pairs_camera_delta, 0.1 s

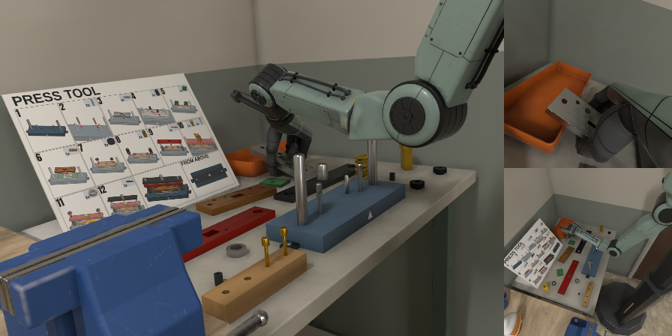R 71 -4 1167, -15 88 44, 66 -24 71, 37, tips 19 28 148, 30 88 149, 8 81 149, -14 49 72. Base. Camera 306, -8 -97 -24

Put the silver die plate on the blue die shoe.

position x=+0 y=-2 z=-1 rotation rx=+0.1 ry=+0.0 rz=+0.1 grip=-16 thumb thumb_x=+2 thumb_y=+12 thumb_z=-3 index index_x=+0 index_y=-7 index_z=-1 middle middle_x=+0 middle_y=-5 middle_z=-1 ring ring_x=+0 ring_y=+1 ring_z=-3 | base forward=+0 left=+0 turn_left=+0.0
